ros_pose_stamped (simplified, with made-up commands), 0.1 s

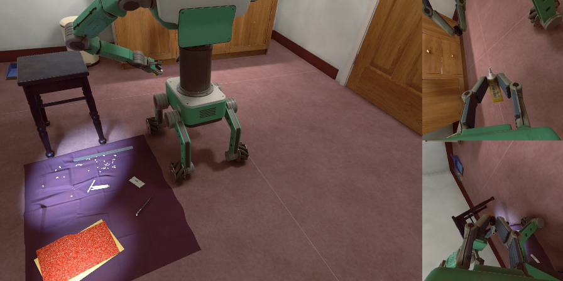R 388 -55 388, 39 71 -58, -65 -23 -72, 13. L 380 73 340, 38 -70 -60, -76 14 -63, 20. Base. Camera -1211 550 1125, 68 -37 -63, -44 -89 5
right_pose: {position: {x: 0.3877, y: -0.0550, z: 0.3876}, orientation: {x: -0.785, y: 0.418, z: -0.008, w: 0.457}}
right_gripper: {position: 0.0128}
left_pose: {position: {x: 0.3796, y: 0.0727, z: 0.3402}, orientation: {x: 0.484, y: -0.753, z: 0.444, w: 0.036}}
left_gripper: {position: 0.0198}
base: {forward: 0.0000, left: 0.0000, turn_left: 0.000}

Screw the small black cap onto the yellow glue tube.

right_pose: {position: {x: 0.3876, y: -0.0550, z: 0.3873}, orientation: {x: -0.785, y: 0.418, z: -0.008, w: 0.457}}
right_gripper: {position: 0.0104}
left_pose: {position: {x: 0.4103, y: 0.0327, z: 0.3327}, orientation: {x: 0.539, y: -0.702, z: 0.464, w: 0.030}}
left_gripper: {position: 0.0172}
